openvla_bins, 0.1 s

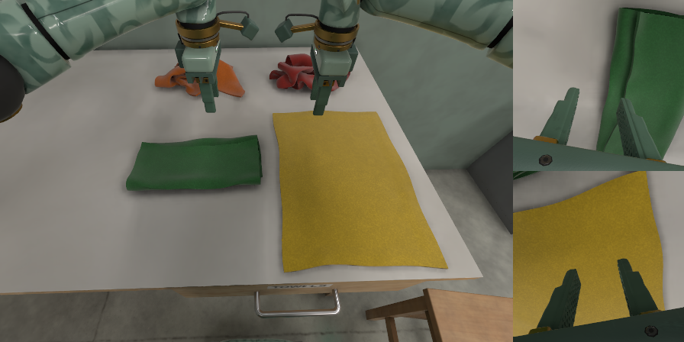R 129 -147 496, 0 59 81, 2 -81 59, 41. L -95 -153 496, 0 58 81, -2 81 -58, 41. Base. Head 0 54. Camera 1227, 0 -58 -81

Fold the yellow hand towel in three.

128 128 128 128 128 128 94 128 128 128 128 128 128 95 129 108 125 128 128
